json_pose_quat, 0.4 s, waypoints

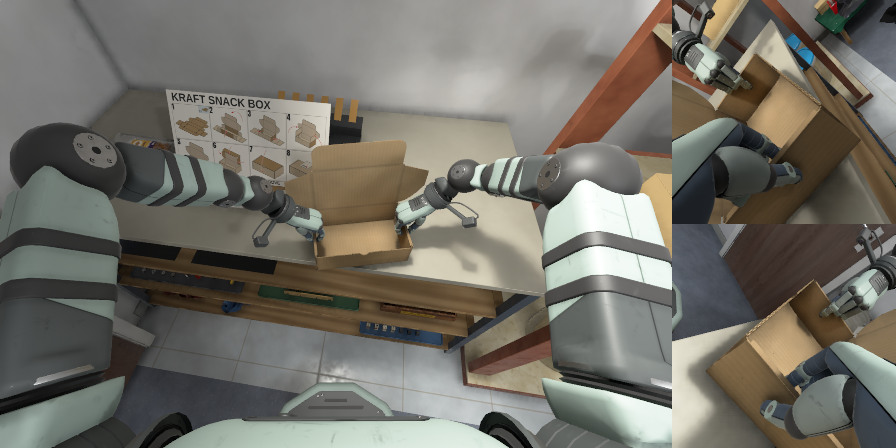R 530 -177 50, 0 1 -100, -13 99 1, 0, tips 14 33 104, 13 50 104, 6 39 51, -9 36 47. L 507 61 53, 2 -1 -100, -11 99 -1, 0, tips 14 -43 104, 14 -55 104, 5 -39 52, -8 -36 47. Base. Head 0 55. Camera 124 0 669, 57 0 -82, 0 -100 0
{"right": {"position": [0.530, -0.177, 0.050], "rotation": [0.000, 0.066, -0.998, -0.007], "gripper": 0.000, "thumb": [0.014, 0.033, 0.104], "index": [0.013, 0.050, 0.104], "middle": [0.006, 0.039, 0.051], "ring": [-0.009, 0.036, 0.047]}, "left": {"position": [0.507, 0.061, 0.053], "rotation": [0.008, -0.053, 0.999, -0.006], "gripper": 0.000, "thumb": [0.014, -0.043, 0.104], "index": [0.014, -0.055, 0.104], "middle": [0.005, -0.039, 0.052], "ring": [-0.008, -0.036, 0.047]}, "base": [0.000, 0.000, 0.000], "head": [-0.002, 0.962]}

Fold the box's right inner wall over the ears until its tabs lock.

{"right": {"position": [0.529, -0.178, 0.055], "rotation": [0.012, 0.062, -0.990, -0.128], "thumb": [0.014, 0.032, 0.104], "index": [0.013, 0.048, 0.104], "middle": [0.006, 0.038, 0.051], "ring": [-0.009, 0.036, 0.048]}, "left": {"position": [0.503, 0.065, 0.040], "rotation": [0.000, -0.055, 0.999, 0.003], "thumb": [0.018, -0.074, 0.084], "index": [0.018, -0.028, 0.091], "middle": [0.005, -0.037, 0.054], "ring": [-0.009, -0.036, 0.046]}}
